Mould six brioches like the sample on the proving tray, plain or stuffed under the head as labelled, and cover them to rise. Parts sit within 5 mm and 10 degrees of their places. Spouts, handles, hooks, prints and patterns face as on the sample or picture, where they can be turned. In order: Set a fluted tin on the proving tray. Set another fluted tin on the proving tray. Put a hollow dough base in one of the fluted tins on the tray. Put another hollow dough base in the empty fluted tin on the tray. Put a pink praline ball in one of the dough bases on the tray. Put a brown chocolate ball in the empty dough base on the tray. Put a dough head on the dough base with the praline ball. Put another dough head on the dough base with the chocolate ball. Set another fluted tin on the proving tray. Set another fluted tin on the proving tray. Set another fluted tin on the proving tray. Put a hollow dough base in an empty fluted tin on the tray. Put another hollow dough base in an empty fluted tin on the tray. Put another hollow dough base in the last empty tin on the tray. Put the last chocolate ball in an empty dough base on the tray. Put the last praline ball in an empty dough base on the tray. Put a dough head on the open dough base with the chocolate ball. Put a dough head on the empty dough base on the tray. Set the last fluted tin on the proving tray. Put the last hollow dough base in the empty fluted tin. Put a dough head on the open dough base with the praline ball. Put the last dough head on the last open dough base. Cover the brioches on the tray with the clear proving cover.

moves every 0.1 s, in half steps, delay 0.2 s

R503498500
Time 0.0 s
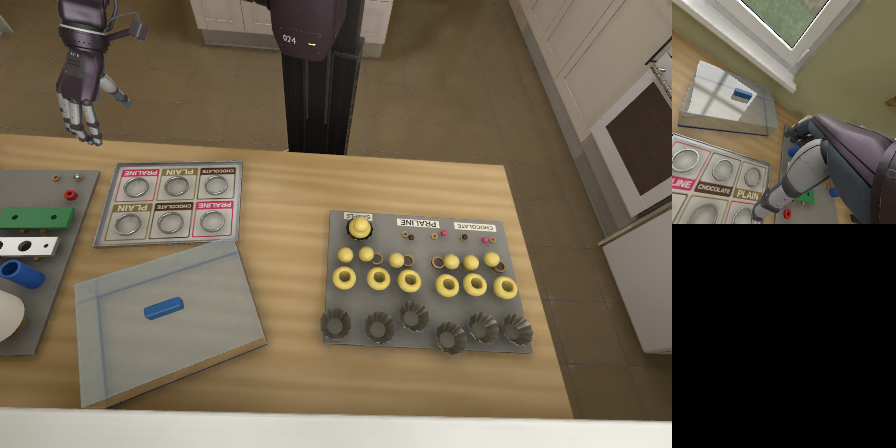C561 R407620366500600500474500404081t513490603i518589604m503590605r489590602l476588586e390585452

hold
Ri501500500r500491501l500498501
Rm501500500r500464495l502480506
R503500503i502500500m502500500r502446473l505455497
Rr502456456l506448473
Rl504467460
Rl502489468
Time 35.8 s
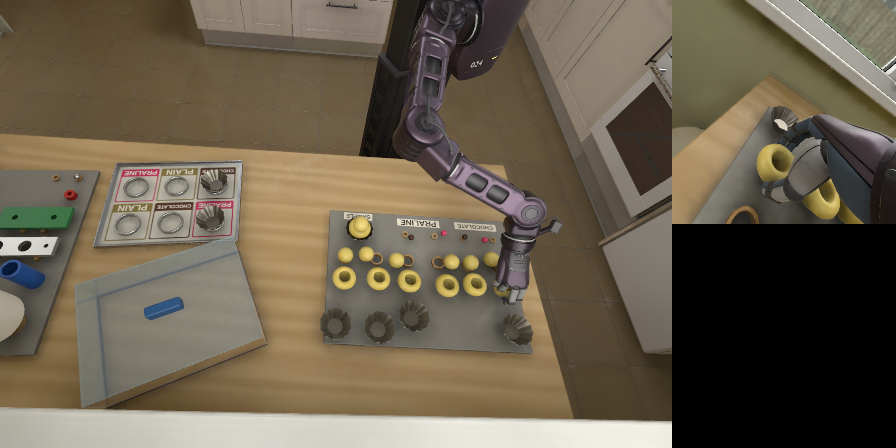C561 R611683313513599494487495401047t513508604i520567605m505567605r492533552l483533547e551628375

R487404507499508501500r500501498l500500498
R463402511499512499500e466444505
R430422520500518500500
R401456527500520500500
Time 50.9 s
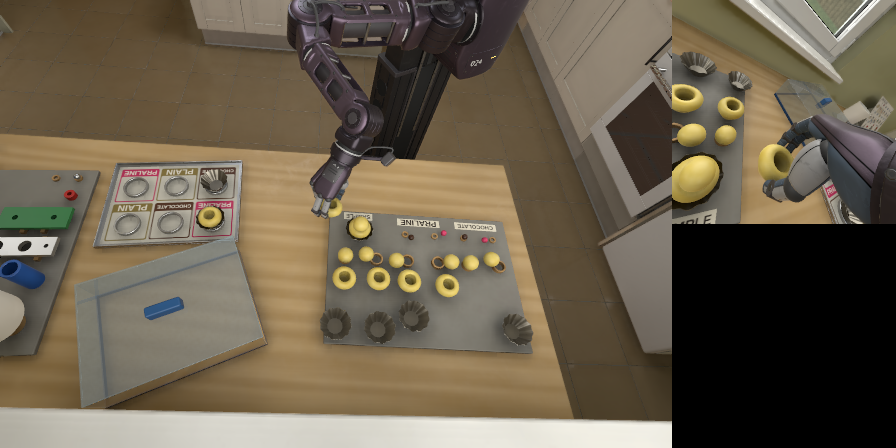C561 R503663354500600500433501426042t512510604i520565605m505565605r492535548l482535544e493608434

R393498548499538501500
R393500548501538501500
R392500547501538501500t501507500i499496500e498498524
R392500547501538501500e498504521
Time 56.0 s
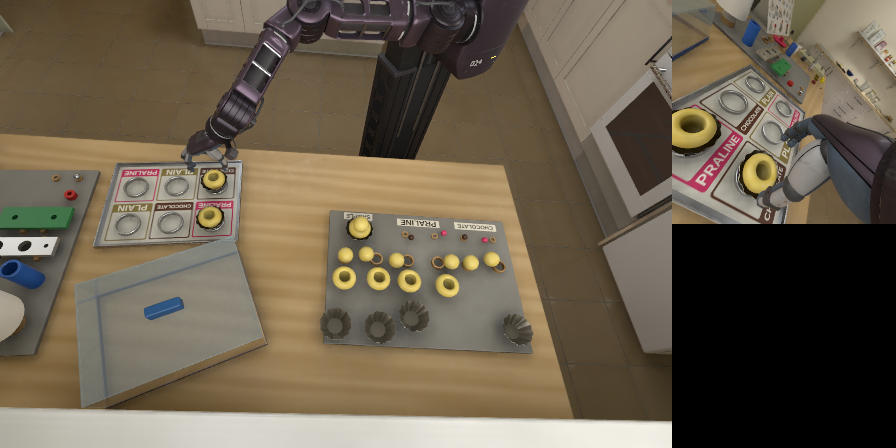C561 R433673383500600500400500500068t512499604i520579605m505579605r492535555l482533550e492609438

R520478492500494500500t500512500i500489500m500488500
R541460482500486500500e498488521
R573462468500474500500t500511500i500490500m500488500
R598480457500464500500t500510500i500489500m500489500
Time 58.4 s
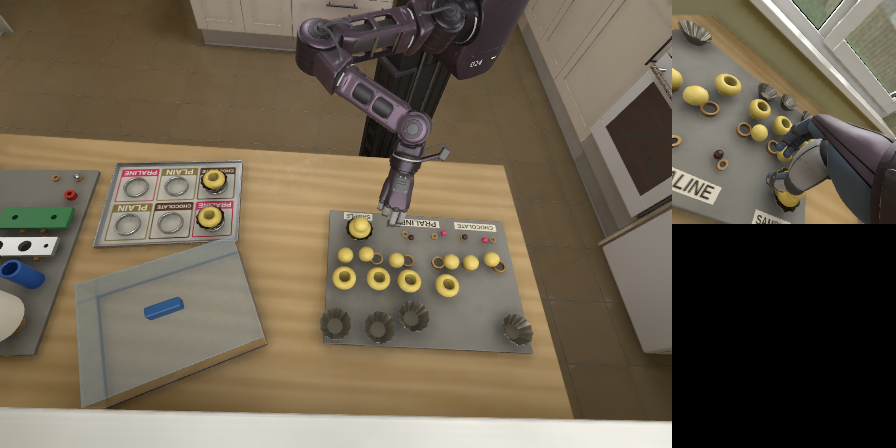C561 R551668349499600500486500401028t513519605i520560605m505559605r492534555l482533550e501614413

R626500492499460499500
R625498493500460500500
R623500494500460500500e560522433
R625500496501458499500
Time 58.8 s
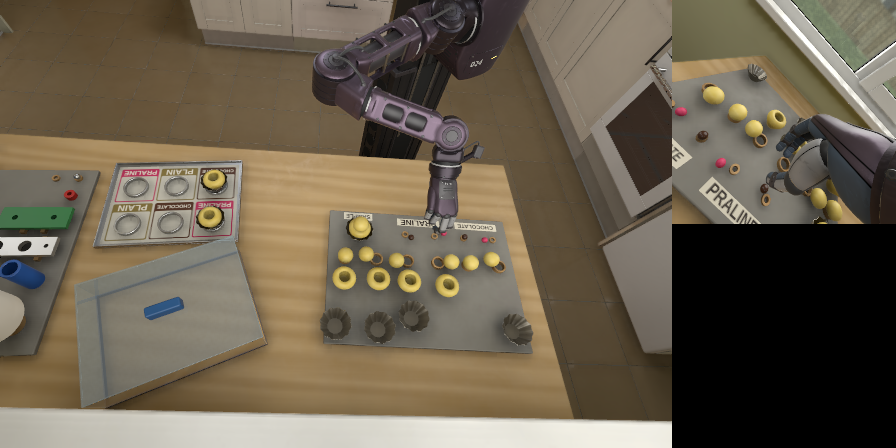C561 R576668347499600500514500401028t513519605i520560605m505559605r492534555l482533550e511620398

R626504497501458499500
R620512500499460499500
R598534500499468499500
R568556501499478499500
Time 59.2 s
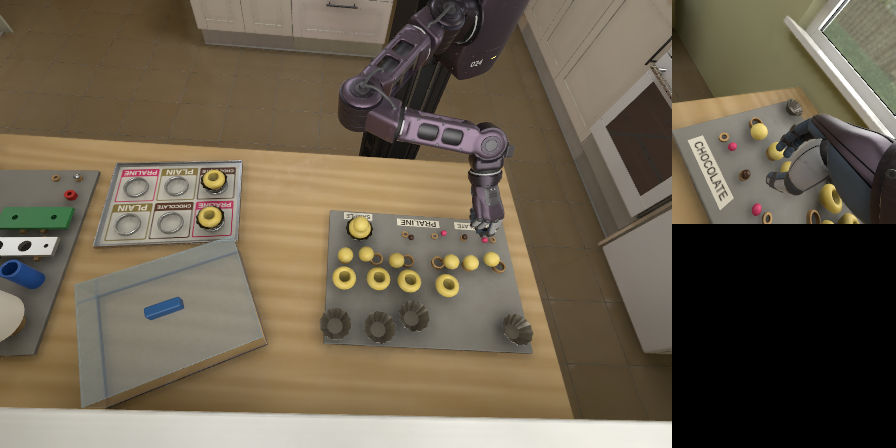C561 R600669346500600500541500409028t513519605i520560605m505559605r492534555l482533550e525625386

R535562502
R511552503500496500500
R503528503
R500510503
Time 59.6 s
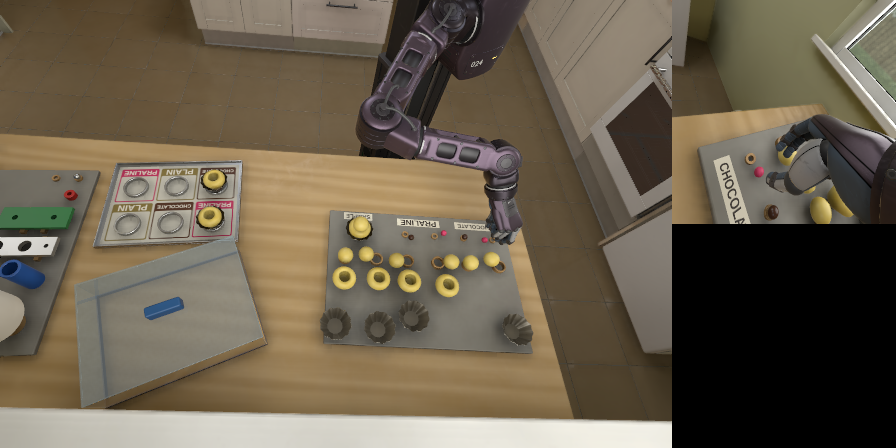C561 R609679346500600500550500413028t513519605i520560605m505559605r492534555l482533550e531630383

hold
hold
hold
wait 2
R499498501
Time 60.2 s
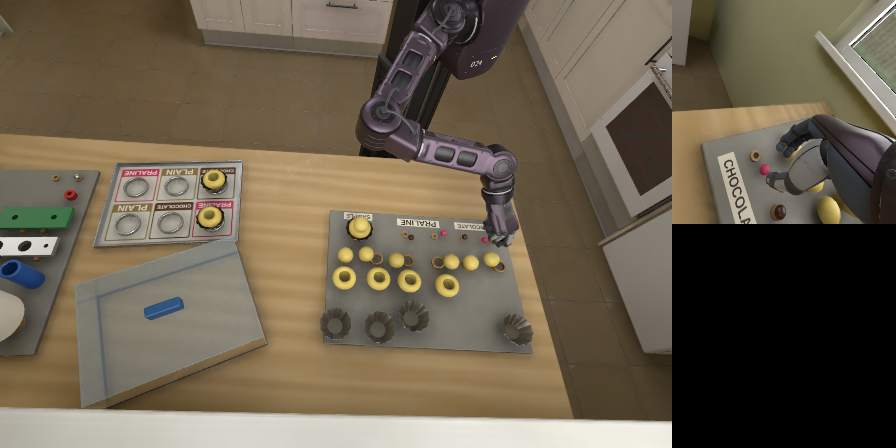C561 R609681346500600500550500413028t513519605i520560605m505559605r492534555l482533550e531631383

hold
hold
R500500503
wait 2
R503516503
R503532503
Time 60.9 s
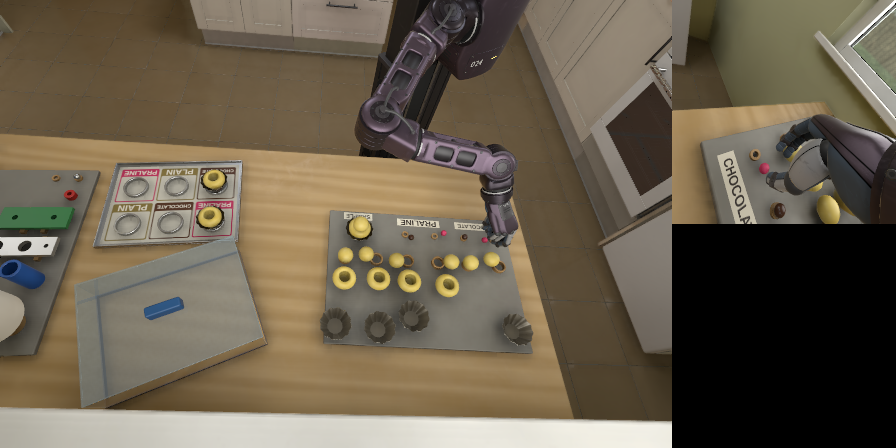C561 R609681346500600500550500413028t513519605i520560605m505559605r492534555l482533550e531631383

R503540503
R500536503
R500522503
hold
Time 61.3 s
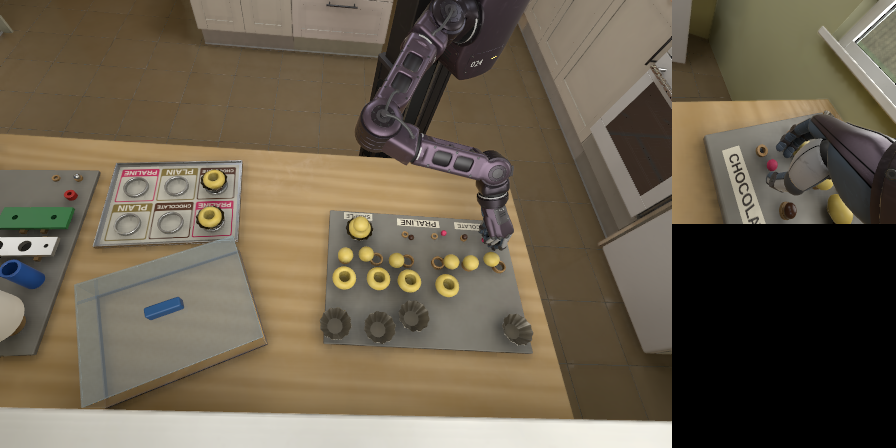C561 R609688347500600500550500413028t513519605i520560605m505559605r492534555l482533550e532633383

hold
hold
Rt500506500i500495500m500496500
hold
Rt500506500m500496500
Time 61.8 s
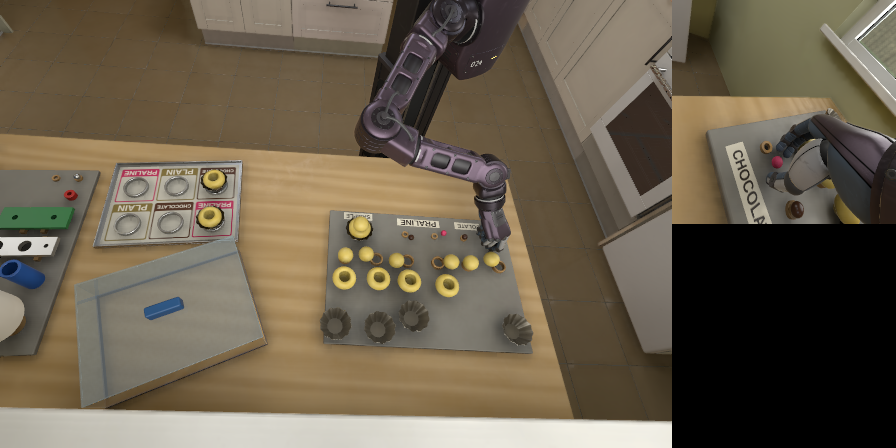C561 R609689347500600500550500413026t513520605i520559605m505559605r492534555l482533550e532634384

Rt500505500i500495500m500495500
Rt500505500i500495500
Rt500505500i500495500m500495500
Ri500495500m500495500
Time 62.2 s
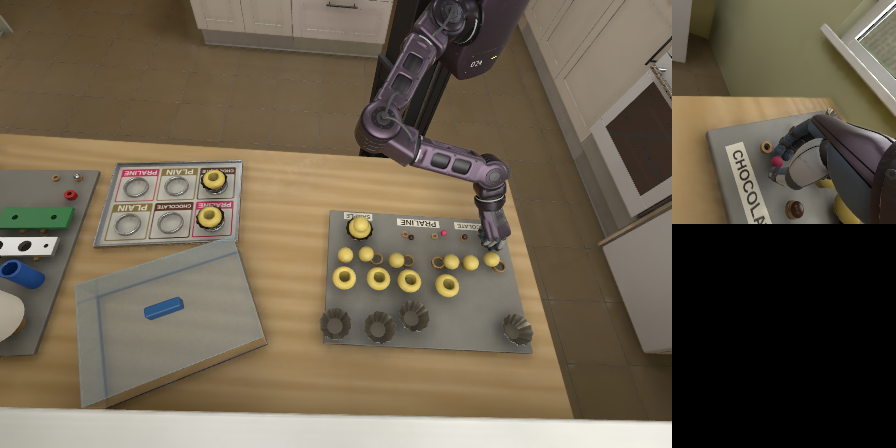C561 R609689347500600500550500413013t513527605i520552605m505553605r492534555l482533550e532634384

Rt500503499i500499500m500499500
Rt501505498i500498499m500500499r500500498l500500498
Rt501506498
R501482501t501507498i499495499m500497499r500500497
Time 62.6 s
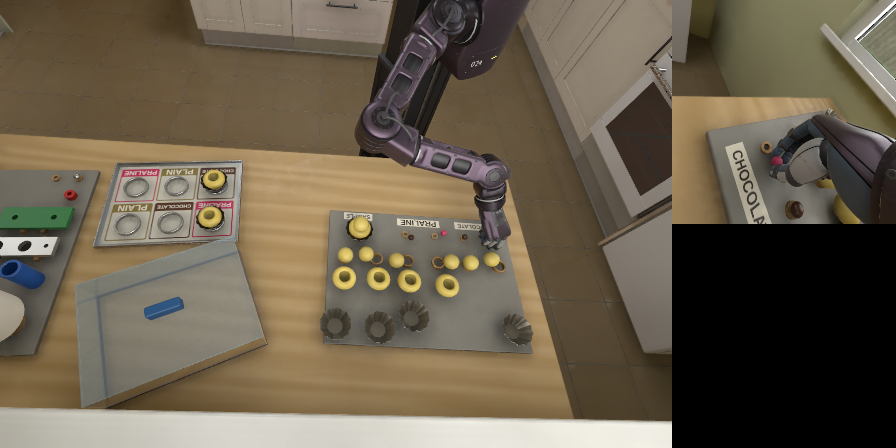C561 R609689347500600500550500413009t512529605i520551606m505551605r492534555l482533550e532634384

R501452501l501500498
R497422503499504499500r500500498
R487400504497510500500i499495498r500501498
R463404505497520500500l500501499
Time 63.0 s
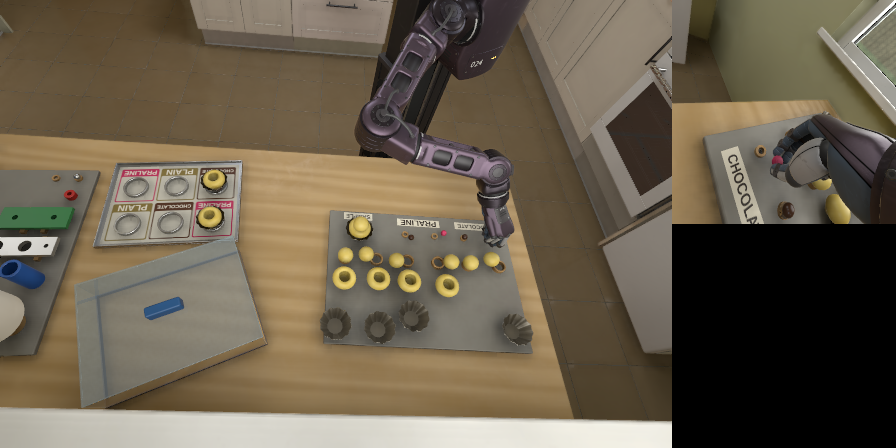C561 R608681347500600500549500413008t513530604i520551606m505550605r492534552l482533547e531631383

R431426506497528500500t501507498i499495498l500501499
R402456506496534499500t501508498m500497499r500501499l500501499
R388480509496536499500r500501498l500501499
R383494508496536499500l500500499
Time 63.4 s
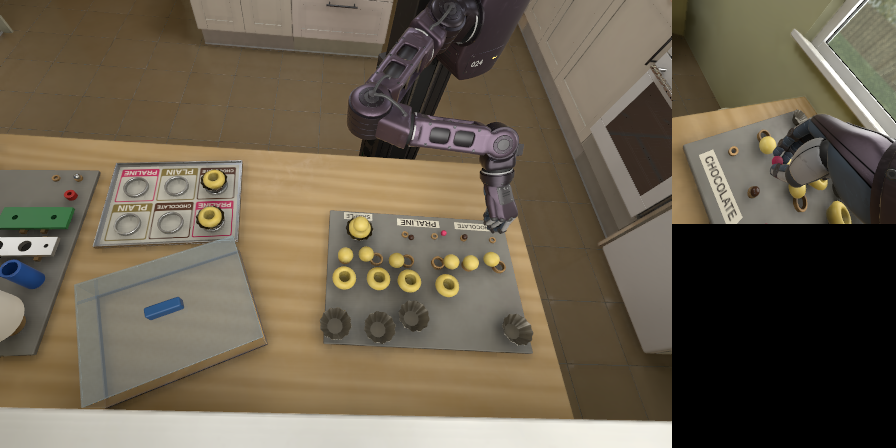C561 R596666347501600497534497406007t513530604i520550605m505550605r492535551l482534546e522624388

R384500510494536500500l500500499
R384500510494536500500
R384500510496536501500
R383500508497534500500
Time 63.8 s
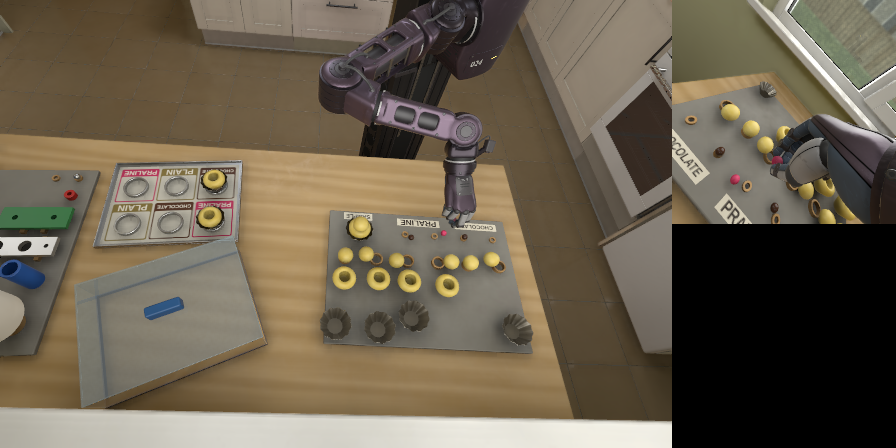C561 R573665348501600494509493401007t513530605i520550605m505549605r492536549l482534545e508619402

R384500507496534499500
R384500507496536499500e461474574
R384498507494536500500e469476572
R385498508494536500500e474478570
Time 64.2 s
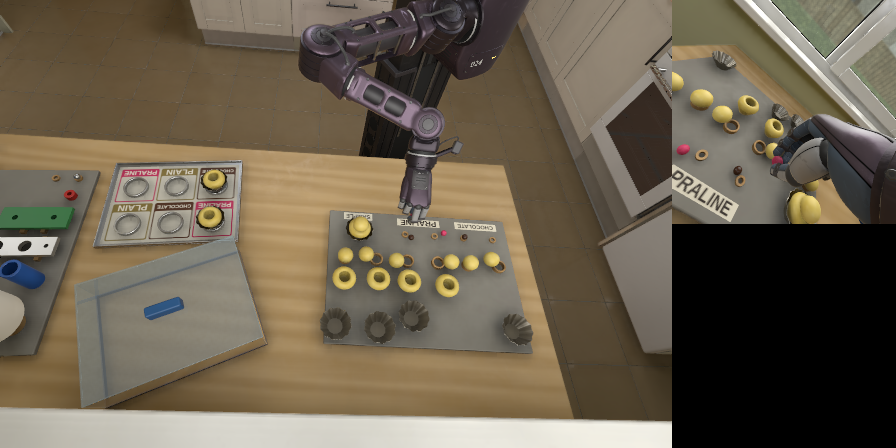C561 R549666350500600491485491401007t513530605i520550605m505549605r492536549l482534545e499612417

R385500508496536501500
R385500508496536499500
R384500507496536499500
R385500508494536500500
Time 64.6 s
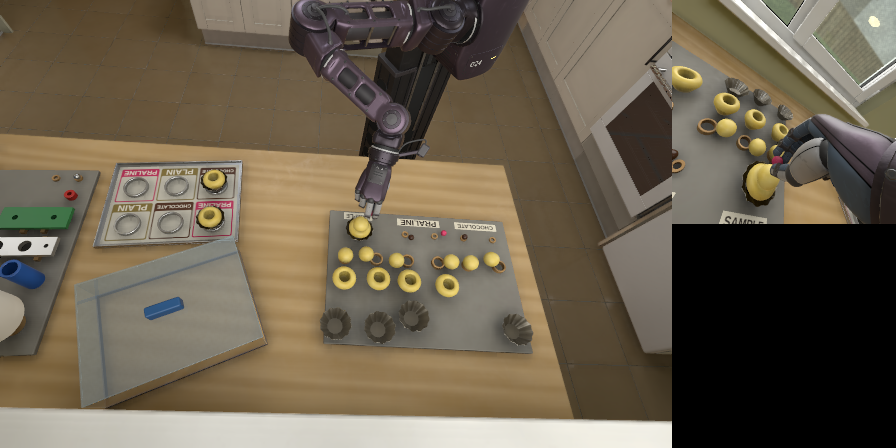C561 R526665351498599488462488408007t513530605i520550605m505549605r492536549l482534545e494608429

R385498508494536500500e494496537
R385498508494536500500
R384498507496536499500
R384500507497534500500
